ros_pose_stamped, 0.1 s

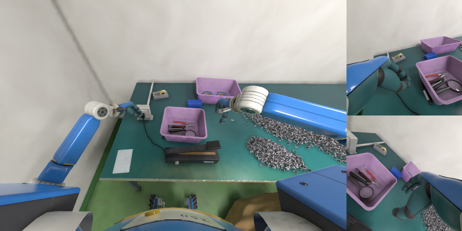R 513 -231 318, 1 1 -100, 100 -1 1, 54, tips 15 12 124, 21 81 125, 4 82 125. L 571 194 253, 0 -57 -82, -100 0 0, 0, tips 15 -44 123, 22 -54 126, 4 -50 124. Base. Head 0 49. Camera 132 0 754, 66 0 -75, 0 -100 0
right_pose: {position: {x: 0.5126, y: -0.2315, z: 0.3175}, orientation: {x: 0.711, y: 0.703, z: 0.004, w: 0.001}}
right_gripper: {position: 0.0543}
right_thumb: {thumb_x: 0.0152, thumb_y: 0.0123, thumb_z: 0.1241}
right_index: {index_x: 0.0208, index_y: 0.0814, index_z: 0.1253}
right_middle: {middle_x: 0.0042, middle_y: 0.0817, middle_z: 0.1250}
left_pose: {position: {x: 0.5714, y: 0.1940, z: 0.2527}, orientation: {x: 0.675, y: -0.674, z: 0.213, w: 0.213}}
left_gripper: {position: 0.0000}
left_thumb: {thumb_x: 0.0151, thumb_y: -0.0440, thumb_z: 0.1234}
left_index: {index_x: 0.0222, index_y: -0.0536, index_z: 0.1260}
left_middle: {middle_x: 0.0038, middle_y: -0.0496, middle_z: 0.1245}
base: {forward: 0.0000, left: 0.0000, turn_left: 0.000}
head: {pan: 0.001, tilt: 0.850}

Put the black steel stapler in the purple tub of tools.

right_pose: {position: {x: 0.4861, y: -0.2682, z: 0.3417}, orientation: {x: 0.708, y: 0.706, z: 0.002, w: -0.003}}
right_gripper: {position: 0.0545}
right_thumb: {thumb_x: 0.0152, thumb_y: 0.0120, thumb_z: 0.1239}
right_index: {index_x: 0.0208, index_y: 0.0821, index_z: 0.1251}
right_middle: {middle_x: 0.0043, middle_y: 0.0816, middle_z: 0.1250}
left_pose: {position: {x: 0.5714, y: 0.1940, z: 0.2526}, orientation: {x: 0.675, y: -0.674, z: 0.213, w: 0.212}}
left_thumb: {thumb_x: 0.0150, thumb_y: -0.0460, thumb_z: 0.1230}
left_index: {index_x: 0.0215, index_y: -0.0515, index_z: 0.1244}
left_middle: {middle_x: 0.0039, middle_y: -0.0491, middle_z: 0.1247}
base: {forward: 0.0002, left: 0.0001, turn_left: 0.000}
